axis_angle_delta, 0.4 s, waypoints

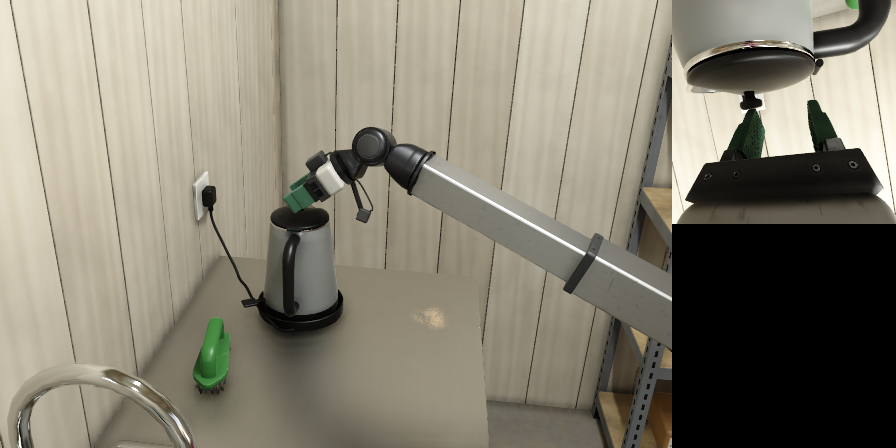R 1058 -329 266, 81 4 -59, -1 100 4, 54. Camera 806 889 790, 13 -90 -42, -99 -15 1

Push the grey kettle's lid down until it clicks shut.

position: -2.2 3.8 4.6; rotation: 0.95 0.30 0.12 0.2; gripper: 9.4
